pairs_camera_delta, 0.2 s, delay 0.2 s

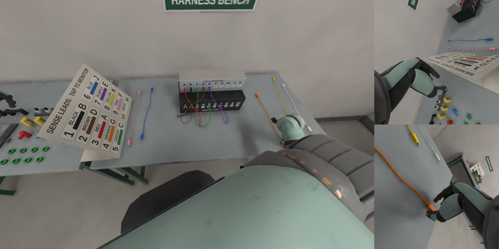R 528 105 665, 0 68 73, 100 -5 5, 15, tips 13 20 104, 13 59 105, 6 36 62. L -513 -42 349, -25 47 85, -31 79 -53, 15, tips 13 -20 104, 13 -59 105, 5 -36 62. Base. Head -26 55. Camera 627, 1 -55 -83

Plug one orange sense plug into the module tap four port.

R: position x=+0 y=+6 z=+7 rotation rx=+0.0 ry=-0.1 rz=-0.1 grip=-1 thumb thumb_x=+0 thumb_y=+1 thumb_z=+0 index index_x=+0 index_y=-1 index_z=+0 middle middle_x=+0 middle_y=+0 middle_z=+0 | L: position x=+0 y=+0 z=+0 grip=+1 thumb thumb_x=+0 thumb_y=+1 thumb_z=+1 index index_x=+0 index_y=+0 index_z=+0 middle middle_x=+0 middle_y=-1 middle_z=+0 | base forward=+0 left=+0 turn_left=+0.0
